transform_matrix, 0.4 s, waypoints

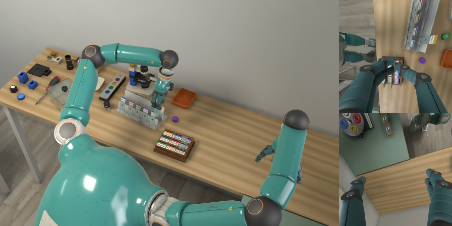R 435 -422 1080, 0 0 -100, 0 100 0, 126, tips 0 -75 146, 12 74 147, -12 74 147. L 471 142 991, -18 9 -98, 96 21 -16, 0, tips 0 6 144, 12 -7 146, -12 -7 146. Base. Camera -382 -601 2140, 53 43 -73, 63 -77 1
right matrix: -1.000 0.001 0.000 0.435 0.001 1.000 0.000 -0.422 0.000 0.000 -1.000 1.080; gripper: 0.126; thumb: 0.000 -0.075 0.146; index: 0.012 0.074 0.147; middle: -0.012 0.074 0.147
left matrix: -0.195 0.964 -0.181 0.471 0.973 0.213 0.087 0.142 0.123 -0.159 -0.980 0.991; gripper: 0.000; thumb: 0.000 0.006 0.144; index: 0.012 -0.007 0.146; middle: -0.012 -0.007 0.146
base: 0.000 0.000 0.000

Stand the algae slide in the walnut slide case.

right matrix: -1.000 0.001 0.001 0.435 0.001 1.000 0.000 -0.422 -0.001 0.000 -1.000 1.080
left matrix: -0.243 0.963 -0.116 0.427 0.953 0.259 0.155 0.074 0.179 -0.073 -0.981 0.968; thumb: 0.000 -0.012 0.134; index: 0.012 0.007 0.139; middle: -0.012 0.009 0.139
